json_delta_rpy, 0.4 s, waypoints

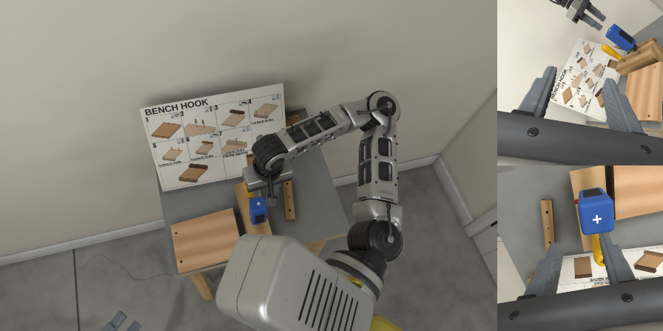R 331 -223 263, 0 0 -100, 60 80 0, 43. L 383 218 322, 0 -100 0, -35 0 -94, 52. Base. Camera 120 142 1253, 26 -36 -90, -81 -58 0

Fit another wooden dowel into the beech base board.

{"right": {"position": {"x": -2.7, "y": -112.4, "z": -12.4}, "rotation": {"roll": -1.1, "pitch": -1.3, "yaw": 11.5}, "grip": 0.31}, "left": {"position": {"x": -0.8, "y": -0.2, "z": 0.2}, "rotation": {"roll": 0.1, "pitch": 0.0, "yaw": 0.0}}, "base": {"forward": 0.0, "left": -0.1, "turn_left": 0.0}}
